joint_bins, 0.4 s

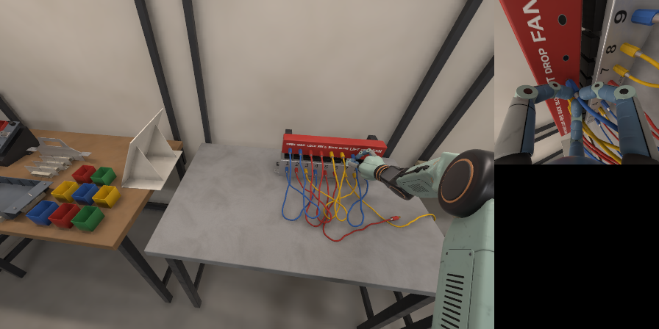R joints 19 47 85 -61 -39 -102, 755 -126 1028, 88 26 -39, -47 48 -75, 11, tips 0 -14 132, 11 7 133, -11 7 132. Torso joints 305. Base. Camera 53 222 1565, 75 11 -66, 14 -99 0

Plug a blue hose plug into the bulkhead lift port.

125 135 113 121 134 138 0 128 132 126 125 126 126 131 126 126 128 128 128 128
